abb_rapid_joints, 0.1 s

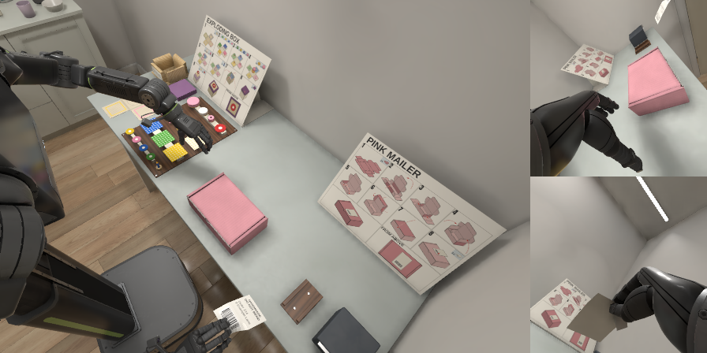R joints -50 20 19 95 11 61 19, 267 -395 164, 96 2 -28, 28 1 96, 0, tips 12 33 104, 15 40 105, 4 43 105, -10 37 101, -23 40 92. L joints 29 49 -54 113 56 -49 -7, 443 117 152, 4 -6 -100, -55 83 -7, 81, tips 12 8 104, 18 -87 105, 4 -87 105, -11 -88 102, -23 -86 87. Torso joints 862. Base. Camera 271 -490 858, 36 44 -82, 83 -56 5
T_ROB_R: MoveAbsJ [-49.6,19.6,18.6,94.8,11.5,60.6,19.1], vmax, fine, tool0;
T_ROB_R: g_MoveTo 0.0;
T_ROB_R: Set_thumb [11.8,33.1,104.1];
T_ROB_R: Set_index [15.3,40.4,104.7];
T_ROB_R: Set_middle [4.0,43.2,104.6];
T_ROB_R: Set_ring [-10.1,36.6,101.0];
T_ROB_R: Set_little [-23.2,40.4,92.1];
T_ROB_L: MoveAbsJ [29.4,49.2,-53.6,112.9,56.4,-49.4,-7.1], vmax, fine, tool0;
T_ROB_L: g_MoveTo 80.6;
T_ROB_L: Set_thumb [12.2,8.3,103.9];
T_ROB_L: Set_index [17.6,-87.0,104.9];
T_ROB_L: Set_middle [3.6,-87.2,105.2];
T_ROB_L: Set_ring [-10.8,-87.6,102.1];
T_ROB_L: Set_little [-23.2,-86.4,86.6];
Set_torso [861.7];
Set_base [0.0,0.0,0.0];

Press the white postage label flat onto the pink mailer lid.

T_ROB_R: MoveAbsJ [-49.6,14.4,12.9,100.4,7.5,59.5,14.1], vmax, fine, tool0;
T_ROB_R: g_MoveTo 0.1;
T_ROB_R: Set_thumb [16.0,49.3,97.8];
T_ROB_R: Set_index [16.1,31.5,101.8];
T_ROB_R: Set_middle [3.4,40.5,103.3];
T_ROB_R: Set_ring [-10.2,36.1,100.4];
T_ROB_L: MoveAbsJ [28.8,46.7,-53.9,114.2,51.4,-51.3,-2.2], vmax, fine, tool0;
T_ROB_L: g_MoveTo 80.0;
T_ROB_L: Set_index [17.6,-87.0,105.3];
T_ROB_L: Set_middle [3.6,-87.4,105.2];
T_ROB_L: Set_little [-23.6,-85.9,86.3];
Set_base [0.1,0.1,0.0];
